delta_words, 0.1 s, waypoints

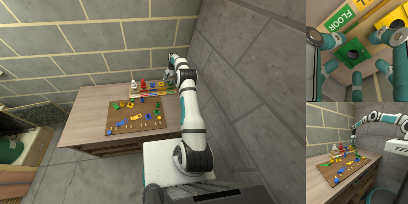R 168 729 790, 0 100 -1, -12 1 99, 64, tips 0 -40 147, 39 -12 146, 24 33 146, -24 33 147, -39 -13 146. Base. Head -7 54. Camera 876, 0 81 58, 100 0 0

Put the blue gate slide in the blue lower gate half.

R left 38 up 7 near 33 ccw 1 close 20t500511500i489503500m493491500r507491500l511504500 B500501500
